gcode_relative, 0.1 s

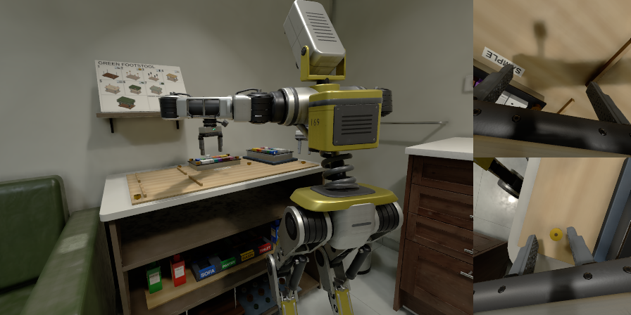R 455 -155 876, -26 23 -94, 65 76 1, 44. L 402 364 926, 0 0 -100, -65 76 0, 110. Base. Camera -634 421 1075, 97 -17 -18, -18 -98 -4

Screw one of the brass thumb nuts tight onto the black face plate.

T1 G91 G1 X1.0 Y0.8 Z-1.0 A-3.0 B-4.2 C4.0 S44.1
